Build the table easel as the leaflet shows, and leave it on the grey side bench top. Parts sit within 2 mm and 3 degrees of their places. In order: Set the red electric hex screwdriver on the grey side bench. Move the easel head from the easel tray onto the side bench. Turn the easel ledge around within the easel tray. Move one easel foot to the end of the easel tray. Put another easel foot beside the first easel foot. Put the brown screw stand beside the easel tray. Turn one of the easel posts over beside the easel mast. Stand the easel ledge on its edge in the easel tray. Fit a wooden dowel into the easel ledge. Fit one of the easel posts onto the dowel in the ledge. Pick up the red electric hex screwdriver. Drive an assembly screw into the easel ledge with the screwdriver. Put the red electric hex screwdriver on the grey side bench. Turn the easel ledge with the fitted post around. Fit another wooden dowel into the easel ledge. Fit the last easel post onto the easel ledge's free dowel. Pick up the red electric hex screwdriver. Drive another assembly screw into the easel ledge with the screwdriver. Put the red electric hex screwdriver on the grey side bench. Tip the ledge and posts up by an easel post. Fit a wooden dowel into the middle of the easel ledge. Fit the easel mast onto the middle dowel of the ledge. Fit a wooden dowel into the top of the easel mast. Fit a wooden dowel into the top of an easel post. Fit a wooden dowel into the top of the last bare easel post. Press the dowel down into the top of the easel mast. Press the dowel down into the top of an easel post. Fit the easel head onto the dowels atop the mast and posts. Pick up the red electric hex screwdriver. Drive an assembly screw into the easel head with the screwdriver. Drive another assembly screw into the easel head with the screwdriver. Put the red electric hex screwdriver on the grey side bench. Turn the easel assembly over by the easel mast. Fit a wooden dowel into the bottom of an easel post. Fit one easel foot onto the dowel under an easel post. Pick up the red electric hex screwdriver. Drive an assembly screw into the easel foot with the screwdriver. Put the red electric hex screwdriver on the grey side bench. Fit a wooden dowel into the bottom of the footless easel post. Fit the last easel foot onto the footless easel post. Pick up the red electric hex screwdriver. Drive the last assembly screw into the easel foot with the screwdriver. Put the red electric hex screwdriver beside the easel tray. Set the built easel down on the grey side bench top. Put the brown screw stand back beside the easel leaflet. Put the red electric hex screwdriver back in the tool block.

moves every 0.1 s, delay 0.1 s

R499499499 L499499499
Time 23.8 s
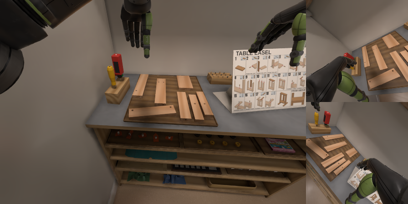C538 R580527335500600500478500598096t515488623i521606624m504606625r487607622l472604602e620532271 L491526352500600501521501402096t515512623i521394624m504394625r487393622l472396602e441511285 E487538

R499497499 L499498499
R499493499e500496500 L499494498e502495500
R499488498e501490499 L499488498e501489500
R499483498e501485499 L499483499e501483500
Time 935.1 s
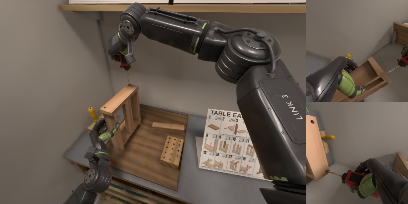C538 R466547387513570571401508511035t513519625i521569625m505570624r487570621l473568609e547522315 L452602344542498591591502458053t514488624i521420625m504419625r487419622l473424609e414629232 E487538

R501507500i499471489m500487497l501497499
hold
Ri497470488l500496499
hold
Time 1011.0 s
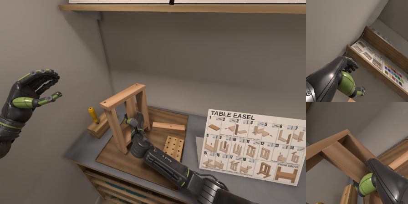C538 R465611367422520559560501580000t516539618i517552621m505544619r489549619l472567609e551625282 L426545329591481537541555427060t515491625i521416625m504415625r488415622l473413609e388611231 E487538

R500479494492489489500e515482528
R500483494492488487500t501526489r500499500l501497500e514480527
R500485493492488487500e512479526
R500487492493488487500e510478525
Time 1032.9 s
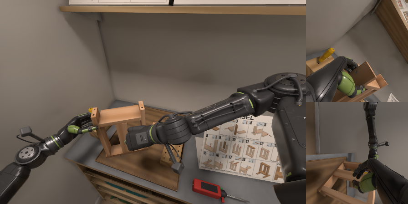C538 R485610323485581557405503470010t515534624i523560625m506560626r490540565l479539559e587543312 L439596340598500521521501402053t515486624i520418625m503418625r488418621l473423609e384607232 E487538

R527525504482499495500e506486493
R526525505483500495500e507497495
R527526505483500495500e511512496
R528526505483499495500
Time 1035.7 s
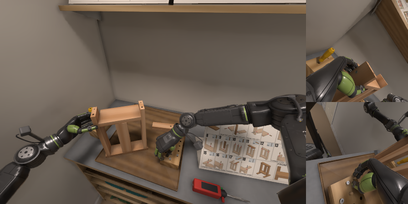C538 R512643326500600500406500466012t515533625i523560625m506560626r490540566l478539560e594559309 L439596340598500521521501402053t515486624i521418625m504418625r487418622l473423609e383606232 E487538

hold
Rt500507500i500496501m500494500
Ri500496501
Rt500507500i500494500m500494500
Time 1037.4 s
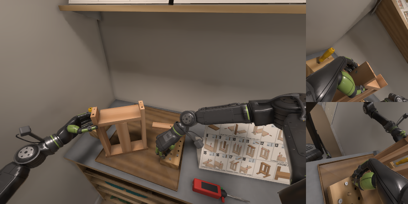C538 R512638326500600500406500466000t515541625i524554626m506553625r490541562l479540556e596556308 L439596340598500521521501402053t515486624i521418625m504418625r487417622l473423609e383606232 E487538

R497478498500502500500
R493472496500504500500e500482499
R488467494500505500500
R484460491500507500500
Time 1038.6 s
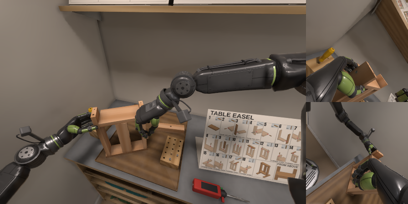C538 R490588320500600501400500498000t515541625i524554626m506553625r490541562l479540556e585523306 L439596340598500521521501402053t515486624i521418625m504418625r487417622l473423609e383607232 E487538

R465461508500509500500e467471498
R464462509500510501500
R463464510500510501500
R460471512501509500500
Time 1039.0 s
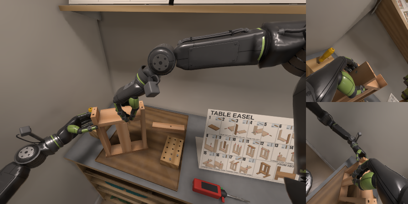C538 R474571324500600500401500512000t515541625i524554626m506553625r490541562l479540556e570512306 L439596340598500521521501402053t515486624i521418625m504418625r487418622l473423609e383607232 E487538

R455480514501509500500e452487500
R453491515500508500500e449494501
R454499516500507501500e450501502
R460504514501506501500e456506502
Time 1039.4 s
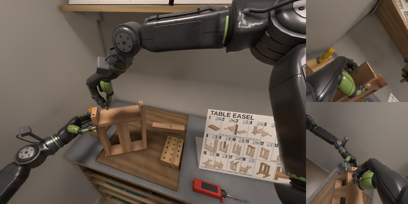C538 R454565331501600500403501525000t515541625i524554626m506553625r490541562l479540556e548509306 L439596340598500521521501402053t515486624i521418625m504418625r487418622l473423609e384607232 E487538

R469507511501505501500
R482512507
R493515503501501500500
R500512501501501500500
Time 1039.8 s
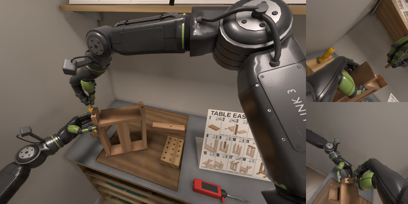C538 R442569335501600500405501530000t515541625i524554626m506553625r490541562l479540556e538512307 L439596340598500521521501402053t515486624i521418625m504418625r487418622l473423609e384607232 E487538

R501507499
hold
hold
R502499499
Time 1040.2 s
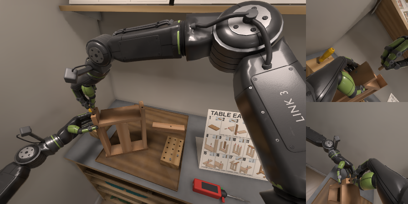C538 R442572335501600501405501531000t515541625i524554626m506553625r490541562l479540556e537513307 L439596340598500521521501402053t515486624i521418625m504418625r487418622l473423609e384607232 E487538

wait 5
R502499499
hold
hold
hold
R502503499500500502500
R502507498500500504500
R502507498499500505500
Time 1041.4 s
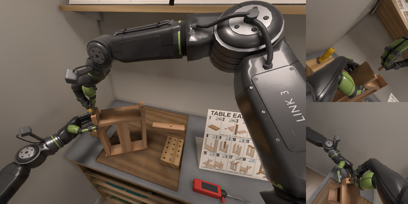C538 R442573335499600501405499531000t515541625i524554626m506553625r490541562l479540556e539513308 L439596340598500521521501402053t515486624i521418625m504418625r487418622l473423609e384607232 E487538

R502504498
R501502499500500502500
hold
R502499499500500500500
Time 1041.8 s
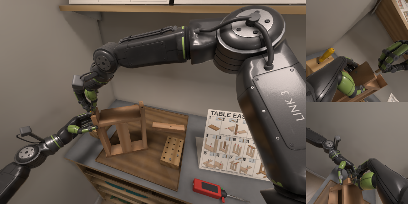C538 R442575335495600500405495531000t515541625i524554626m506553625r490541562l479540556e540514309 L439596340598500521521501402053t515486624i521418625m504418625r487418622l473423609e384607232 E487538

hold
hold
R501499499
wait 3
R500500499
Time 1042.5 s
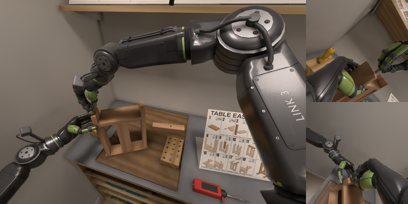C538 R442575335495600500405495531000t515541625i524554626m506553625r490541562l479540556e540514309 L439596340598500521521501402053t515486624i521418625m504418625r487418622l473423609e384607232 E487538

R500501499
R501502499501500500500
R502502499 Lt505448479r501508499
R501501498
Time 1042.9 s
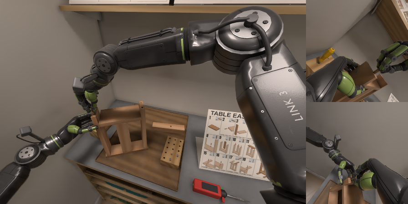C538 R442577335495600501405495531000t515541625i524554626m506553625r490541562l479540556e540514309 L439596340598500521521501402053t515486624i521418625m504418625r487418622l473423609e384607232 E487538

R501501499
R501502499
R502502499
R501499499
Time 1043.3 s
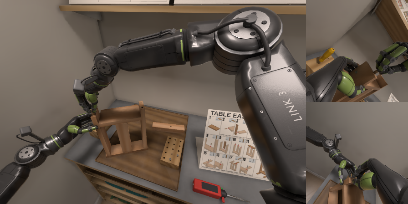C538 R442577335495600501405495531000t515540625i524554625m506552625r490541562l479540556e540514309 L439596340598500521521501402053t515486624i521418625m504418625r488418622l473423609e383607232 E487538

R501498499
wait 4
R501499499
R501500499t502515495i498493498m499494497
Rt504530486i497486494m499487493r500500499l500500499
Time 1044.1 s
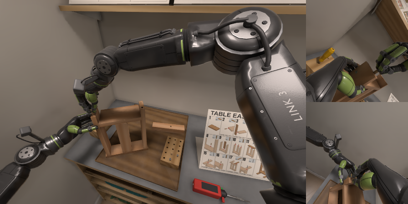C538 R442577335495600501405495531000t515541625i524553626m506552625r490541562l479540556e540515309 L439596340598500521521501402053t515486624i521418625m504418625r488418622l473423609e384607231 E487538

Rt505535481i496483492m499485491r500500498
Rt503522489i498493496m499495496r500500499l501500500
Rt501501498i500506501m500507501r500500502l500500502
Rt500486501i502515502m501516503
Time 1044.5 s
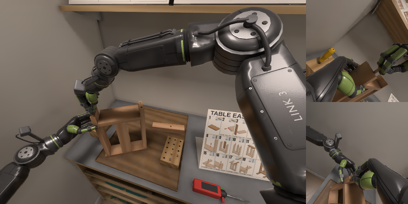C538 R442578335495600501405495531000t515546623i523548623m505547622r490541561l479540555e540515309 L438596340598500521521501402053t515486624i521418625m504418625r488418622l473423609e383607231 E487538

Rt500484502i502514502r500500502
Ri501514502m501515504r500500502l500500502
Ri499507501r500500502
Ri499501500m500502500r500500502
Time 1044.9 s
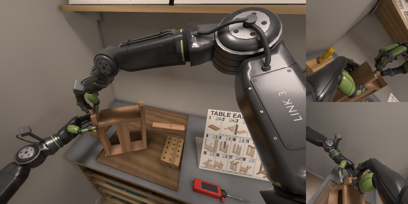C538 R441578335495600501405495531017t515531624i524564625m507564625r490541564l478540558e540515309 L439596340598500521521501402053t515486624i521418625m504418625r488418622l473423609e384607232 E487538

R502498499m500499500l500499501
R502494499
R502489499l501499501
R502484499
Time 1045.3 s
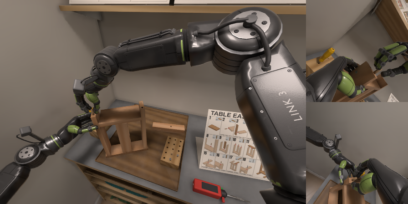C538 R442576335495600501405495531018t515530625i524564625m507563625r490541565l478539559e540514309 L439596340598500521521501402053t515486624i521418625m504418625r488418622l473423609e384607231 E487538

R502483499
R502489499
R501495499
hold
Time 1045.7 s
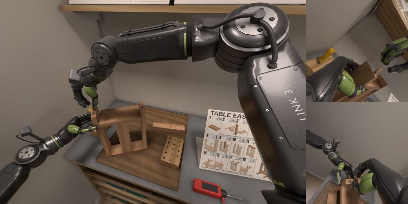C538 R442571335495600501405495531018t515530625i524564625m507563625r490541566l479539560e541513308 L439596340598500521521501402053t515486624i521418625m504418625r488418622l473423609e384607232 E487538

hold
R501497497497506501500
R501495495494512501500
R500493493493515501500e493485488
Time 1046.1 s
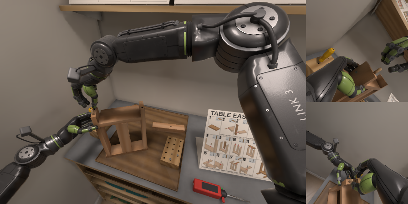C538 R441570334494600498407496537018t515530625i524564625m507563625r490541566l479539560e540511307 L439596340598500521521501402053t515486624i521418625m504418625r488418622l473423609e384607231 E487538

R500493492493516501500
R501493493494514501500
R501494494495512501500e498497497
R501495496496508501500
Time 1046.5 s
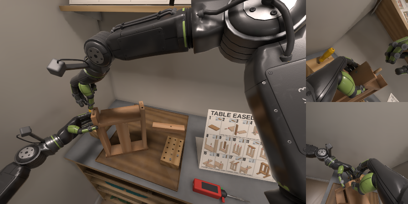C538 R441568331492599490418499557018t515530625i524564625m507563625r490541566l479539560e538506303 L439596340598500521521501402053t515486624i521418625m504418625r488418622l473423609e384607232 E487538

R501497498498504501500
R502498499499502500500
R502499498
hold
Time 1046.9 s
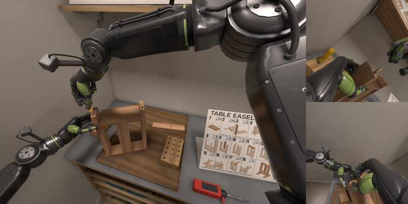C538 R441567331491599487422501562018t515530625i524564625m507563625r490541566l479539560e538506302 L439596340598500521521501402053t515486624i521418625m504418625r488418622l473423609e384607232 E487538

R501499499
hold
Rt515507499i501511502m500505502r500499501
Rt539523491i503540498m500529505r500498515l500499504
Rt548540476i503559487m499560498r496523547l496507529
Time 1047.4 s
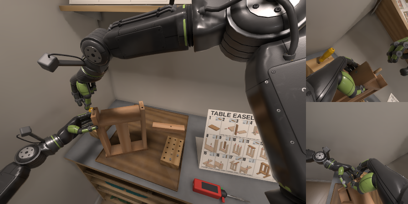C538 R441567331491599487421501562024t534538623i525580627m507574629r491539570l479538561e538506302 L439596340598500521521501402053t515486624i521418625m504418625r488418622l473423609e384607232 E487538

Rt533552462i501558474m498569484r493575547l487541544
Rt502553457i499535479m498554474r492603510l478575523
Rt489534472i499516488r496576483l485572494
Rt491512491i500506494m499507494r500523488l496540483
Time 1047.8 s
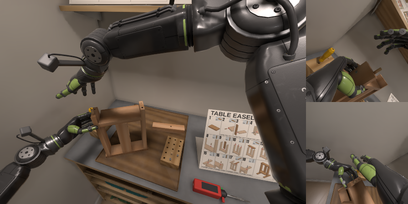C538 R441567331491599487421501562028t563600575i526639602m505648607r482637605l459608597e538506302 L439596340598500521521501402053t515486624i521418625m504418625r488418622l473423609e384607232 E487538

Rt498499502i500481512m500491508r501501499l501511491
Rt500488512i497431514m500447522r502472516l502494505
Rt493478520i495407479m500404497r505422508l507459516
Rt480471521i495433447m501410453r507405467l515425495
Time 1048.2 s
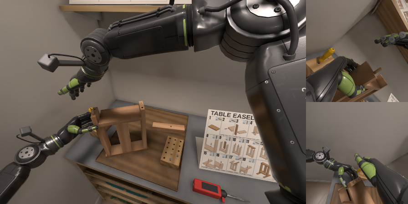C538 R441567331491599487421501562000t558590588i522567612m503588627r485600621l462604599e538506302 L439596340598500521521501402053t515486624i521418625m504418625r488418622l473423609e384607232 E487538

Rt477478514i498475452m502451442r505436442l516431461
Rt485486506r502481451l520468455
Rt494494501l504496473
Rt498496501m500500494l499501490
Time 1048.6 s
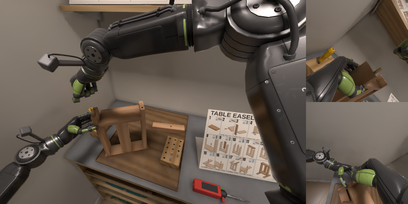C538 R441567331491599487421501562000t536567601i521542564m505539569r490537561l479537559e538506302 L439596340598500521521501402053t515486624i521418625m504418625r488418622l473423609e384607232 E487538

R502501499m500501495r500500498
R502508499r500501499l500500498
R502516498
R502521498
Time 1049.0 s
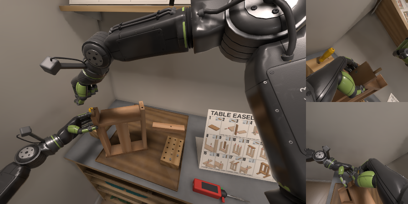C538 R441571330491599487421501562000t535565602i520542564m505540564r490538559l478537555e538507303 L439596340598500521521501402053t515486624i521418625m504418625r488418622l473423609e384607232 E487538

R502522499501500501500e499511508
R502520499e501514511
R502515499e500513510
R502510499e499509506
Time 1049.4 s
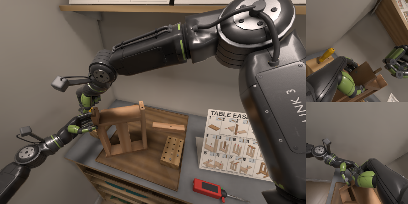C538 R441580330490599488421500562000t535565602i520542564m505540564r490538559l478537555e538511307 L439596340598500521521501402053t515486624i521418625m504418625r488418622l473423609e384607232 E487538

R502506499 Lt506448478
hold
hold
R501499499
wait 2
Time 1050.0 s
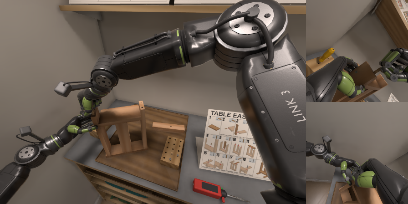C538 R441582330490599488421500562000t535565602i520542564m505540564r490538559l478537555e538512307 L439596340598500521521501402053t516486624i521418625m504418625r488418622l473423609e384607232 E487538

R502501498
R502503498e500506505
R502504499e501508506
R502504499e501508505
R503505499
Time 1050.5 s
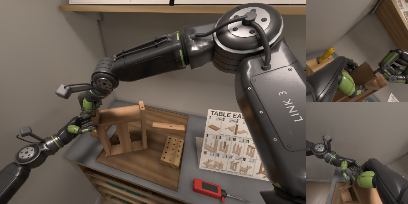C538 R441583330490599488421499562000t535565602i520542564m505540564r490538559l478537555e539514309 L439596340598500521521501402053t516486624i521418625m504418625r488418622l473423609e384607232 E487538

R503506499
R503507499
R503508498499500499500m501501500
R504510498
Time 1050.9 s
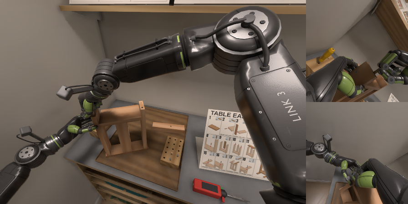C538 R441584330489599489421498562000t535565602i520542564m505540563r490538559l478537555e539514309 L439596340598500521521501402053t516486624i521418625m504418625r488418622l473423609e384607232 E487538

R504511498
R504512498m500500501
R504513498e499508505
R505514498m500499502e500511507
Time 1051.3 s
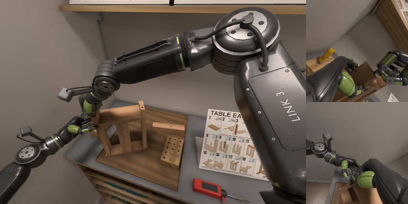C538 R441585331489599489421498561000t535565602i520542564m506541563r490538559l478537555e539515310 L439596340598500521521501402053t516486624i521418625m504418625r488418622l473423609e384607232 E487538

R505516498e500512507
R505517498e499510506
R505518497
R505519497m500500502
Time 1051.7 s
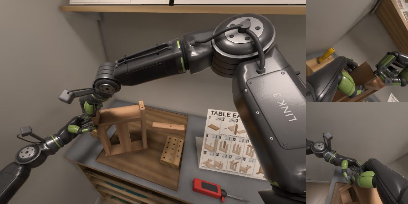C538 R441586331488599490421497561000t535565602i520542564m506540563r490538559l478537555e539517311 L439596340598500521521501402053t515486624i521418625m504418625r488418622l473423609e384607232 E487538

R506520497
R506522497m500500503
R506523497
R507524496
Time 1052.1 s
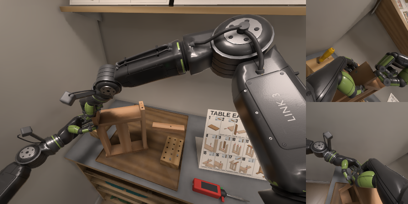C538 R441587331488599491421496561000t535565602i520542564m506540563r490538559l478537555e539517312 L439596340598500521521501402053t515486624i521418625m504418625r488417622l473423609e384607233 E487538

R507525496e499514507
R507527497e500517509
R507528497m500500504e499517509
R501500501500500500500e499499499 L501500501500500500500
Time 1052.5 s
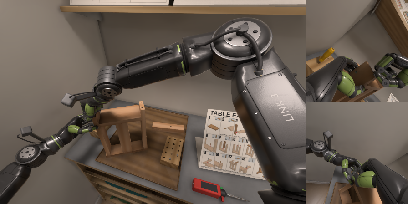C538 R441587331487599492421495561000t535565602i520542564m505540563r490538559l478537555e540519313 L439596340598500521521501402053t515486624i521418625m504418625r488417622l473423609e384607233 E487538

hold
Rm500500501
Rm500500499
Rm500500498
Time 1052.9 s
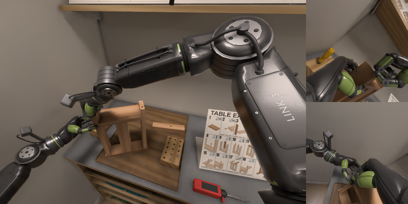C538 R441587331488599492421495561000t535565602i520542564m505540566r490538559l478537555e540518311 L439596340598500521521502402053t516486624i521418625m504418625r488418622l473423609e384607232 E487538

hold
hold
R502489499m500500499
R505479500499501500500m500500499
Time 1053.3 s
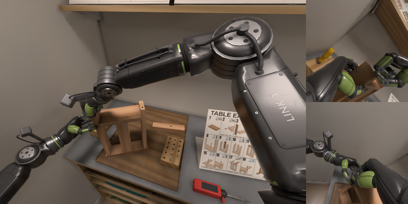C538 R441586330488599491421496561000t535565602i520542564m505540564r490538559l478537555e540518311 L439596340598500521521502402053t516486624i521418625m504418625r488418622l473423609e384607231 E487538

R514473504500504500500
R525474508500507500500
R538478511500510499500e528484492
R546483514500512499500e533483490
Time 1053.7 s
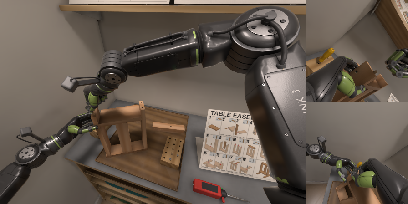C538 R451576334488599493428496569000t535565602i520542564m505540564r490538559l478537555e550512308 L439596340598500521521502402053t516486624i521418625m504418625r488418622l473423609e384607231 E487538

R550485516500513499500e535486489
R550487516500514498500
R550490517500514498500
R550493519500514498500
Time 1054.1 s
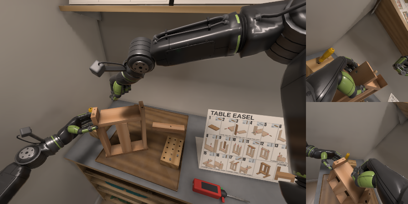C538 R472570342488599495443497582000t535565602i520542564m505540564r490538559l478537555e565507303 L439596340598500521521502402053t516486624i521418625m504418625r488418622l473423609e384607232 E487538

R550499521500514498500e527498491
R548505522500514498500e524502493
R546510523500514498500e525513500
R546514524500515498500e525518503
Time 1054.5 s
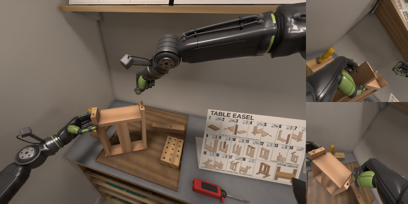C538 R493572352490599498462498593000t535565602i520542564m505540564r490538559l478537555e578509301 L439596340598500521521502402053t516486624i521418625m504418625r488418622l473423609e384607232 E487538

R547515525500515498500e525521504
R546516524500514498500e523521503
R544518524500514498500e521524504 Lt504448479i498531493r501508499
R541522524501514498500e516524505
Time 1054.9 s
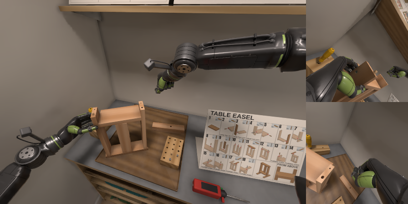C538 R513580363492600499483499599000t535565602i520542564m505540564r490538559l478537555e588519302 L439596340598500521521502402053t516486624i521418625m504418625r488418622l473423609e384607231 E487538

R533531523501513498500e509527509
R523540521500512498500
R512546519500511499500
R504548516501509499500e487525518
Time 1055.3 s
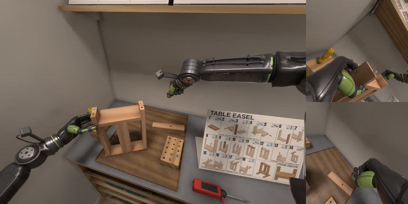C538 R523596373494600501502499600000t535565602i520542564m505540564r490538559l478537555e589530307 L438596340598500521521502402053t516486624i520418625m504418625r488418622l473423609e384607232 E487538

R500550514501508499500e487531518
R499551513501508499500e482530518
R497551512501507499500e479527516
R495548511501505499500e478525514
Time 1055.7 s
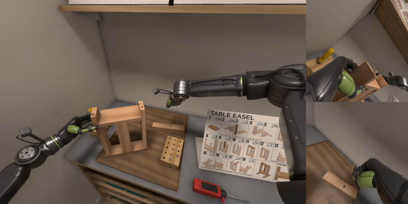C538 R523619379496600502514499599000t535565602i520542564m505540564r490538559l478537555e582542314 L439596340598500521521502402053t516486624i520418625m504418625r488418622l473423609e384607231 E487538

R493542508e479525512
R492535505e482522509
R494527502e487518506
R495519501e490513504
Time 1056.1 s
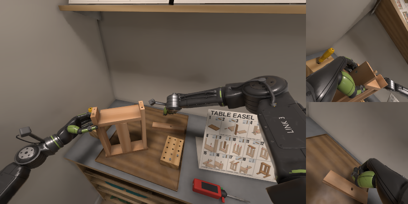C538 R520635382496600502516498599000t535565602i520542564m505540564r490538559l478537555e575551318 L439596340598500521521502402053t516486624i520418625m504418625r488418622l473423609e384607231 E487538

R497511501
R499506500
R500502500500501500500
hold
